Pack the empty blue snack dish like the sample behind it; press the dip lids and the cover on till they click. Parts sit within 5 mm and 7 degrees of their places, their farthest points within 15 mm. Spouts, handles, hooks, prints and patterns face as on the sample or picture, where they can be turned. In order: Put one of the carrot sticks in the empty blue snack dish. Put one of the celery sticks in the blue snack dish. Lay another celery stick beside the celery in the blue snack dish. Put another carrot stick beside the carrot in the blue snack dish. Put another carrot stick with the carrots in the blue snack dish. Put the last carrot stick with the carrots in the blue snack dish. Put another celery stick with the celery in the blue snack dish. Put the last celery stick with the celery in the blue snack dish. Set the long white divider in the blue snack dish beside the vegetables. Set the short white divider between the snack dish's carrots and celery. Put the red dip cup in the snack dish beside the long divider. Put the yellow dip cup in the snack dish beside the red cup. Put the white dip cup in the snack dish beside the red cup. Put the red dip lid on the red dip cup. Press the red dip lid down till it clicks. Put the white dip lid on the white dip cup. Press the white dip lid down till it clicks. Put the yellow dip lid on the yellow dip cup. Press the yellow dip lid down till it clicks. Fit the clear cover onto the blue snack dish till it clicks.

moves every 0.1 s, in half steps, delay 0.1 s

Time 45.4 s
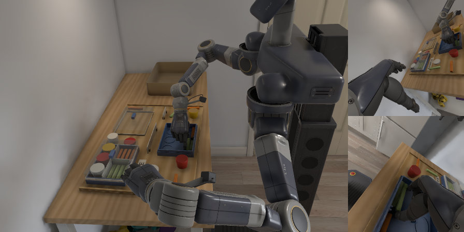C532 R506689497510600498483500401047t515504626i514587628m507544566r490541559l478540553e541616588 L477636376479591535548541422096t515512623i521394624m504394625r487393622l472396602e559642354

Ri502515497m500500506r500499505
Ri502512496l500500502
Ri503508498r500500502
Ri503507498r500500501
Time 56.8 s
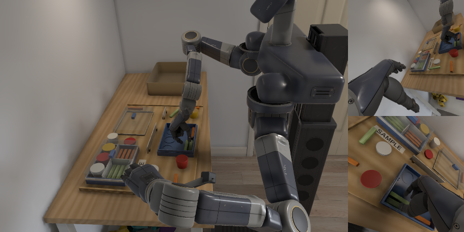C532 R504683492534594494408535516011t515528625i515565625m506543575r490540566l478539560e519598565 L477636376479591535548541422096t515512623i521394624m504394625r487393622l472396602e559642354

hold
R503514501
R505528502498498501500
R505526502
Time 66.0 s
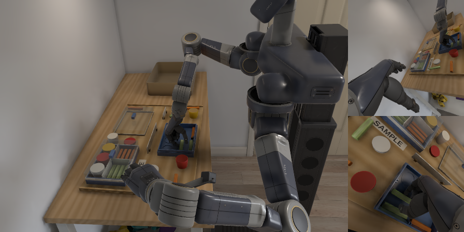C532 R501687494545589493412546513015t515525624i515568626m506543574r490540566l479539560e519601566 L477636376479591535548541422096t515512623i521394624m504394625r487393622l472396602e559642354

R521498498497500490500
R520496499499500494500
R513486500
R507474501e503480501
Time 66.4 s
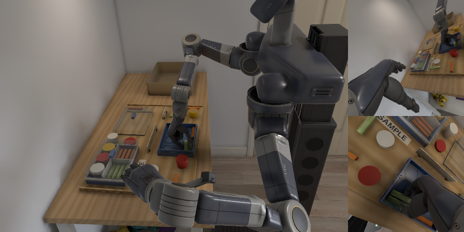C532 R505687493552585491416553513015t515525624i515568626m506543574r490540566l479539560e519602567 L477636376479591535548541422096t515512623i521394624m504394625r487393622l472396602e559642354

R503470501
R501472502
R502482504
hold
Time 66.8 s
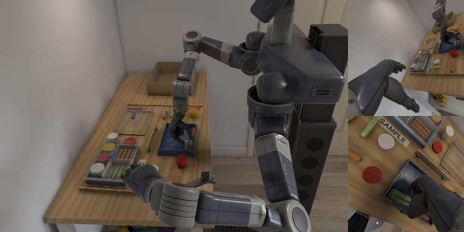C532 R506681493552585491416553513015t515525624i515568626m506543574r490540566l479539560e520598567 L477636376479591535548541422096t515512623i521394624m504394625r487393622l472396602e559642354

hold
hold
R500506513
R498512526
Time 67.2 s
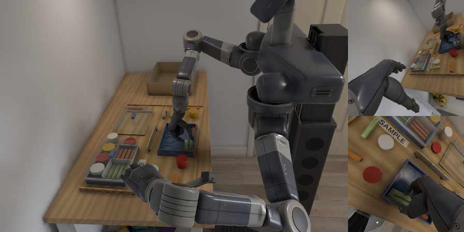C532 R506680494553585491416553513015t515525624i515568626m506543574r490540566l479539560e520598568 L477636376479591535548541422096t515512623i521394624m504394625r487393622l472396602e559642354

R497518533
R499520532
R502522521
R504522507e499506498
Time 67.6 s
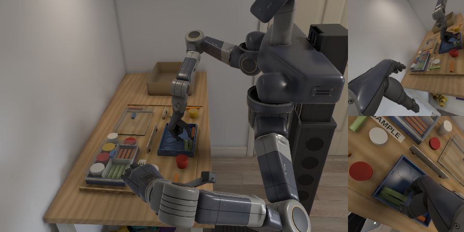C532 R505685500553585491416553513015t515525624i515568626m506543574r490540566l479539560e523600572 L477636376479591535548541422096t515512623i521394624m504394625r487393622l472396602e559642354

R507514501
R512500501
R511486499
R505474502
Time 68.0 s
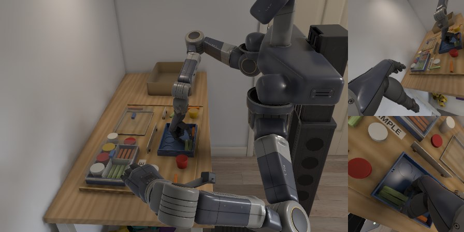C532 R506687500553585491416553513015t515525624i515568626m506543574r490540566l479539560e524600572 L477636376479591535548541422096t515512623i521394624m504394625r487393622l472396602e558642354

R504470503
R503472501
R503482501
hold
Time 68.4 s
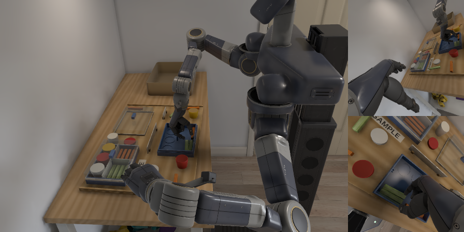C532 R507681500552585491416553513015t515525624i515568626m506543574r490540566l479539560e525597573 L477636376479591535548541422096t515512623i521394624m504394625r487393622l472396602e558642354

R501498502
hold
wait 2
R501492493t500501500i500499500
R498486479500500504500
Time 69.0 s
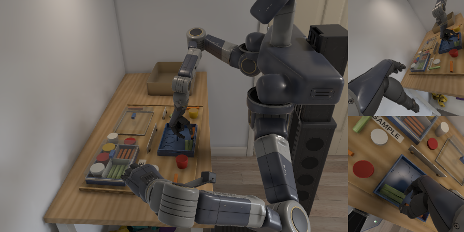C532 R507680500553585491416553513015t515525624i515568626m506543574r490540566l479539560e525597573 L477636376479591535548541422096t515512623i521394624m504394625r487393622l472396602e558642354

R492488455501498511500e469490460
R487494430501498515500e455492438
R484498415503498519500e451496420
R483498409503498523500e453496407
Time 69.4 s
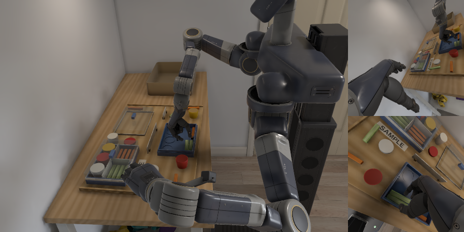C532 R504678490547588493413547512014t515526624i515568626m506543574r490540566l479539560e519595565 L477636376479591535548541422096t515512623i521394624m504394625r487393622l472396602e559642354

R484496406502498526500e459498402
R485498408503498528500e465504396
R485498408503498528500e473504394
R485498408503498528500e482502394
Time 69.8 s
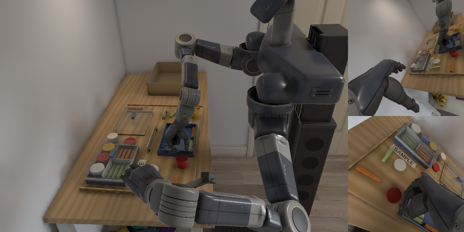C532 R499678469529596496405530512014t515526624i515568626m506543574r490540566l479539560e509595543 L477636376479591535548541422096t515512623i521394624m504394625r487393622l472396602e559642354

R484500406503498528500e490506396
R483502409502498526500e498512399
R487520425501498522500e504520410
R492538443500498518500
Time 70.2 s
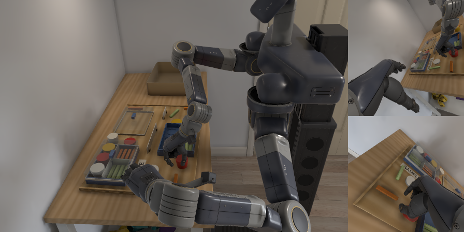C532 R495679449510600499401510511014t515526624i515568626m506543574r490540566l479539560e507597519 L477636376479591535548541422096t515512623i521394624m504394625r487393622l472396602e559642354

R497542470501498511500
R501532493501500506500
R501516502
hold
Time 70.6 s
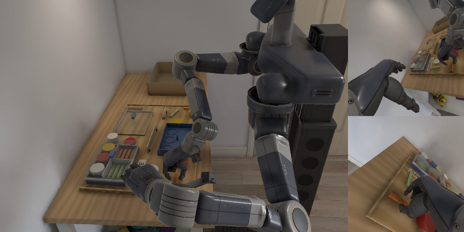C532 R493687440500600501401500510014t515526624i515568626m506543574r490540566l479539560e508603508 L477636376479591535548541422096t515512623i521394624m504394625r487393622l472396602e559642354

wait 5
R501498502
hold
hold
hold
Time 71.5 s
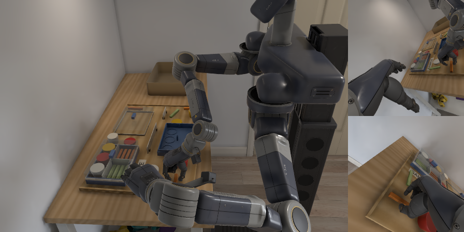C532 R493687440500600500401500510014t515526624i515568626m506543574r490540566l479539560e508603508 L477636376479591535548541422096t515512623i521394624m504394625r487393622l472396602e559642354

Re498508505
Re494538514
Re495560521
R501500502498500501500e498562522
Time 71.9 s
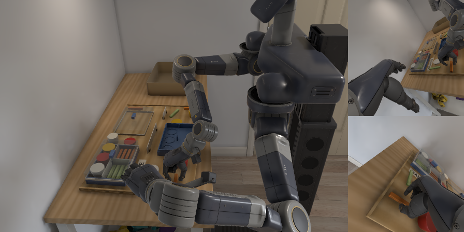C532 R493687440500600500400500510014t515526624i515568626m506543574r490540566l479539560e508607510 L477636376479591535548541422096t515512623i521394624m504394625r487393622l472396602e559642354

Re502566517
Rt500503500i500495500e506564515
R504506503t499504500i500494500
R505514504i500494500
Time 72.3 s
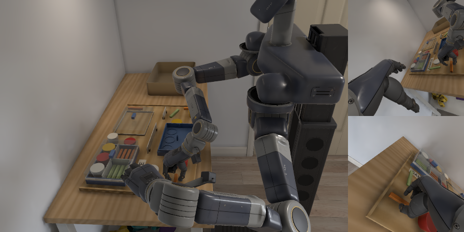C532 R493688440500600500400500510012t515528624i515566626m506543574r490540566l479539560e508621514 L477636376479591535548541422096t515512623i521394624m504394625r487393622l472396602e559642354

R504516503t500504500i501494500
R503512501t500504500i501494500
R503506501i501494500
Rt500504500i500494500
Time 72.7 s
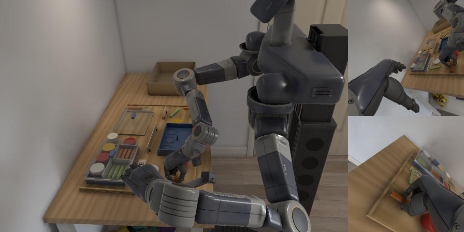C532 R493691440500600500400500510004t515532624i516559626m506543574r490540566l479539560e508623514 L477636376479591535548541422096t515512623i521394624m504394625r487393622l472396602e559642354

Rt500502500i500496499
Rt501507498i501491497m500500499r500500499l500500499
Rt501512496i502486494m500500497r500500497l500500497
R502498504t502514495i503486494
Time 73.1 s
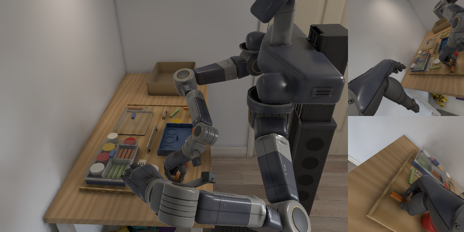C532 R493691440500600500400500510002t515533624i516556626m506543574r490540565l479540559e508623514 L477636376479591535548541422096t515512623i521394624m504394625r487393622l472396602e559642354

R502486504t502516495i503485494m500500497r500500497
R502470504m500500497r500500497l501501498
R504450516m500500497l501501498
R509440534m500500497r500500497l501501498
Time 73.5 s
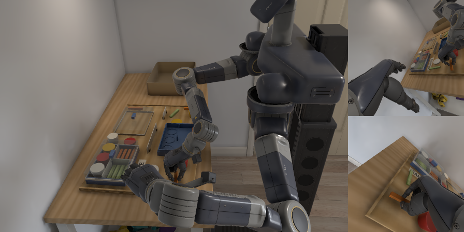C532 R493686441500600500400500510001t515534624i517556626m507543570r490540562l479540556e508622515 L477636376479591535548541422096t515512623i521394624m504394625r487393622l472396602e559642354

R513454563m500500497r500500497l500500498
R516472586500502500500e496480574
R517488595m500500497r500501497l500500498e502486585
R518496597500502500500e510496587
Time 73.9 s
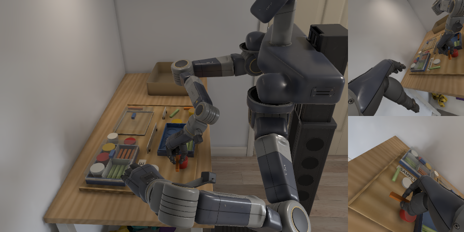C532 R496678456499600499401500511001t515534624i517556626m507543566r490540559l479540553e507618528 L477636376479591535548541422096t515512623i521394624m504394625r487393622l472396602e559642354

R520500598e518498593
R520500598502502499500m500501498r499501499l500501498e523492594
R518500597e531490592
R518500597500502500500e541486594
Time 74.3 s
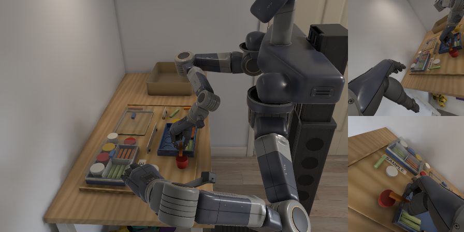C532 R499678478500600499401500512001t515534624i517556626m507544564r490541557l478541552e510616549 L477636376479591535548541422096t515512623i521394624m504394625r487393622l472396602e559642354

R519500599500502500500m500501499r500502499e552482597
R520500598e562480596
R519500596500502500500e574476597
R518500597e586470590
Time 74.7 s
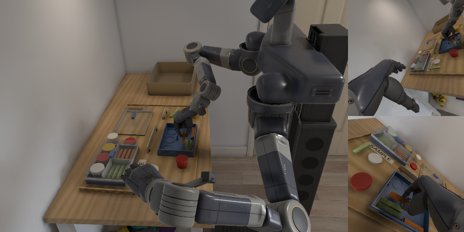C532 R503678500500600499401500513002t515534624i517556626m507545563r490543556l478542551e522613571 L477636376479591535548541422096t515512623i521394624m504394625r487393622l472396602e559642354

R517502591502502499500e591472581
R514506578e586476563
R511516551500502500500e557488540
R505522522
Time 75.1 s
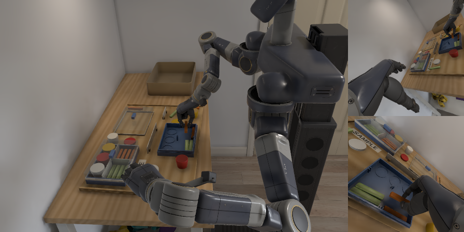C532 R506679518500600500401500514002t515534624i517556626m507545563r490543556l478542551e541607589 L478636377479591535548541422096t515512623i521394624m504394625r487393622l472396602e559642354

R501516506
hold
hold
R503498501t503515495
R503502501
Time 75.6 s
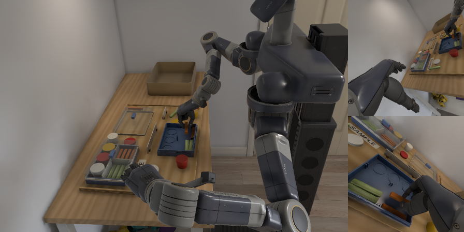C532 R507682519500600500401500515002t515534624i517556626m507545563r490543556l478542551e545608590 L477636376479591535548541422096t515512623i521394624m504394625r487393622l472396602e559642354

R501518502498508501500
R496532502497514499500
R498534501499510498500
R501526502
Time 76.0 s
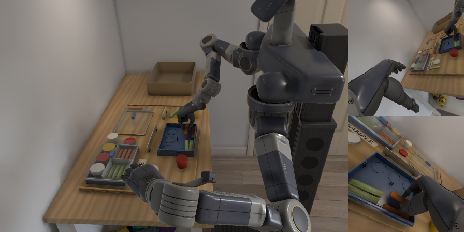C532 R506686519500600498402500520002t515534624i517556626m507545563r490543556l478542551e544612590 L477636376479591535548541422096t515512623i521394624m504394625r487393622l472396602e559642354

R503514501
hold
hold
hold
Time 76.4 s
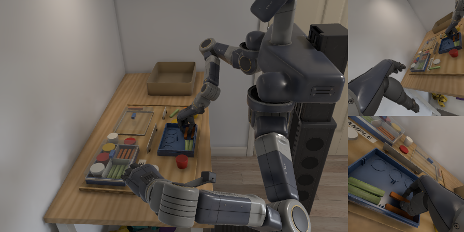C532 R506689519500600499402501522002t515534624i517556626m507545563r490543556l478542551e543615589 L477636376479591535548541422096t515512623i521394624m504394625r487393622l472396602e559642354

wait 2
Rt502508498i501492498
R501498502t499500500i500499500
R501498502499500498500t500498500i500501500
R501498502499500494500t500497500i500502500e494484497
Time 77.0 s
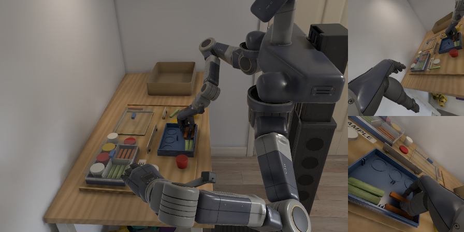C532 R506689519501600499402501521004t515533624i517557626m507545562r490543556l478542551e543615589 L477636376479591535548541422096t515512623i521394624m504394625r487393622l472396602e559642354

R499498503497500481500t501497500i500504500e493474495
R498496501496500471500t500497500
R499494498495500469500i499505500m500500501r500499501l500500501
R499496498495500469500t500501500i499503499m500499505r500498504l500499503
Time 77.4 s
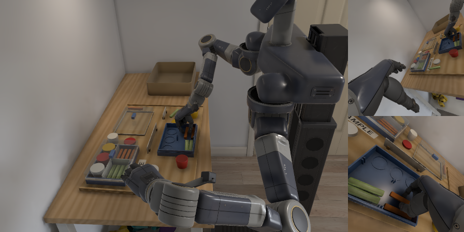C532 R506689519517599496404517521009t515529624i517561626m507545562r490543556l478542551e542610589 L477636376479591535548541422096t515512623i521394624m504394625r487393622l472396602e559642354

R502496499496500466500t500501500m500498507r500499503l501497504
R508496498495500469500i499501499m500499507r500498506l501498505e490484494
R515498499497500481500r500499504l500499503
R515496499i499500500m500501504l500500502
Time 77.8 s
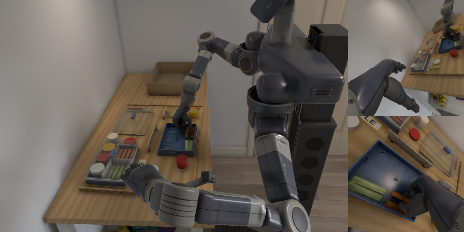C532 R507688519539592493410539521009t515530624i516564625m507543570r490541561l479539555e540606587 L477636376479591535548541422096t515512623i521394624m504394625r487393622l472396602e559642354

R512486501m500500502r500500502l500500502
R507474501m500500502r500500502
R503470501m499500502r500500502
R501472502r500500502l501500502
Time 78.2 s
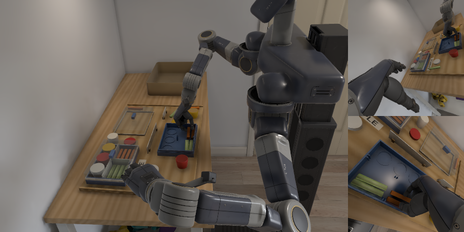C532 R509684518540592493411540521009t515530624i515564625m507544572r490540564l478539558e540605588 L477636376479591535548541422096t515512623i521394624m504394625r487393622l472396602e559642354

R501484502r500500502
R503494501m500500501
hold
hold
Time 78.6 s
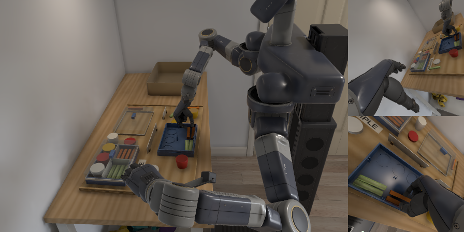C532 R509681518540591493411540521009t515530624i515564625m506544574r490540566l479539559e541603588 L477636376479591535548541422096t515512623i521394624m504394625r487393622l472396602e559642354

R503488505t500495500i500505500
R504476516499498503500t500487500i500513500e522478511
R508478545499496507500t500479500i500521500e555476527
R512488573501496511500t500475500i500525500e589482543
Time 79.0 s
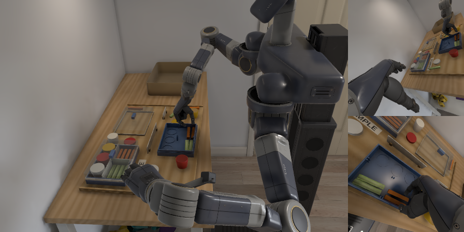C532 R509678521538592493410539519020t515522625i515572625m506544574r490540566l479539559e543600589 L477636376479591535548541422096t515512623i521394624m504394625r487393622l472396602e559642354

R514496590500494513500t500473500i500526500e610488541
R516500598500492518500t500479499i500520499e630490535
R517500600501490520500e640490525
R516498598501490520500e639492510
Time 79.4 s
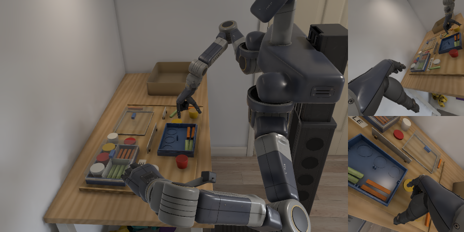C532 R512677541528596496405528515066t515492624i515602625m506544574r490540566l479539559e567597598 L477636377479591535548541422096t515512623i521394624m504394625r487393622l472396602e559642354

R516498598502490521500e636494496
R517498600502490521500e621492481
R517502600501492520500e607494475
R515506596501492520500e583498474
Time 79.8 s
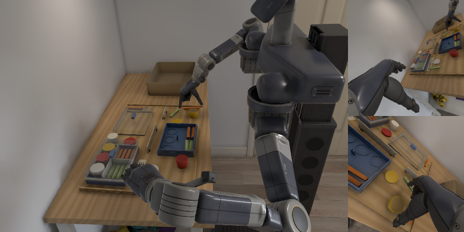C532 R514677563513599498401513508069t515490624i515604624m506544574r490540566l479539559e597595597 L478636377479591535548541422096t515512623i521394624m504394625r487393622l472396602e558642354

R513526579502492517500
R510546561502494512500
R506546533502496508500
R503536510500498504500
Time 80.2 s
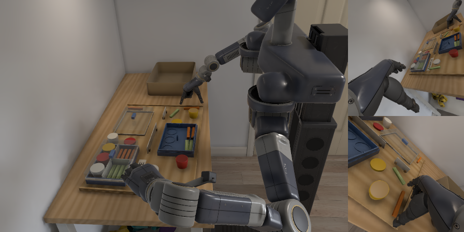C532 R516684579501600500400501503069t515490624i515604624m506544574r490540566l479539559e611598593 L477636377479591535548541422096t515512623i521394624m504394625r487393622l472396602e558642354

R503518501
hold
hold
hold
R500508500503500501500t500506501i500494501
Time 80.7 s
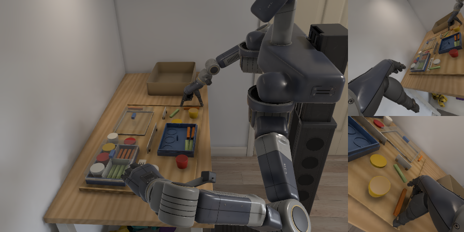C532 R516688580500600499400500502069t515490624i515604624m506544574r490540566l479539559e612603593 L477636377479591535548541422096t515512623i521394624m504394625r487393622l472396602e559642354

R500516500t500507501i500493501
R503516501i500493501
R503512501t500504500i500495500
Rt500503500i500495500
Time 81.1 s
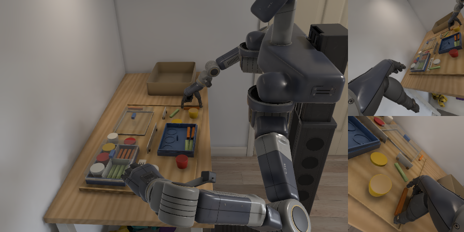C532 R516690580500600501400500502059t515496625i515597626m506544574r490540566l479539559e612605593 L477636377479591535548541422096t515512623i521394624m504394625r487393622l472396602e559642354

Rt499500500i499500500
Rt500506501i500495501m500500499r500500499
Rt500512502i500489502m500500497r500500497l500500498
Rt501515502i501485502
R503498501i501486501m500500497r500500497l501500497
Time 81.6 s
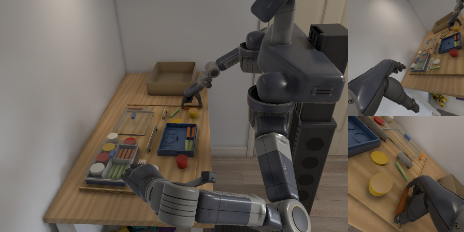C532 R516691580500600501400500502057t515498625i515595626m506544573r490540565l479539559e612606593 L477636377479591535548541422096t515512623i521394624m504394625r487393622l472396602e559642354

R502486499t500514501m500500497r500500497l501501497
R501470497500496500500m500500497
R499452485500484500500t500515501m500500497r500500497l500500498
R496442471500472500500m500500497r500500497l500500498
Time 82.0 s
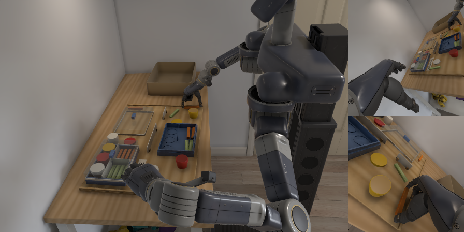C532 R516688580500600501400500501056t515498625i515594626m506544569r490540561l479540555e612603593 L477636377479591535548541422096t515512623i521394624m504394625r487393622l472396602e559642354

R493454454500466500500
R491474441500464500500i500486501m500500497r500501497l500501498e480494506
R490488439500464500500e476506510
R491496444500464500500m500500497l500501498e477522512
